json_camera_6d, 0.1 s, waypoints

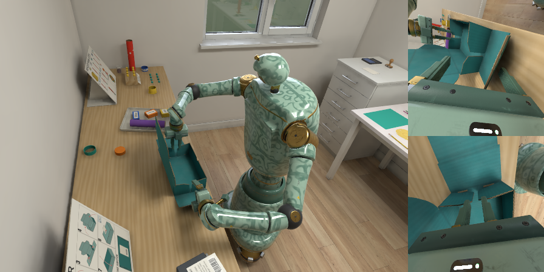R -145 53 1351, -7 78 62, 94 -15 30, 25. L -33 253 1111, -32 -17 93, 12 97 22, 110. Base. Camera 972, 6 -78 -62
{"right": {"position": [-0.145, 0.053, 1.351], "rotation": [-0.330, -0.605, 0.725, 0.941, -0.150, 0.303], "gripper": 0.025}, "left": {"position": [-0.033, 0.253, 1.111], "rotation": [0.938, -0.184, 0.293, 0.123, 0.969, 0.216], "gripper": 0.110}, "base": [0.000, 0.000, 0.000]}

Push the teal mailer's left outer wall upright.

{"right": {"position": [-0.146, 0.057, 1.356], "rotation": [-0.324, -0.607, 0.726, 0.944, -0.154, 0.292], "gripper": 0.027}, "left": {"position": [-0.041, 0.250, 1.133], "rotation": [0.939, -0.183, 0.293, 0.093, 0.951, 0.295], "gripper": 0.110}, "base": [0.000, 0.000, 0.000]}
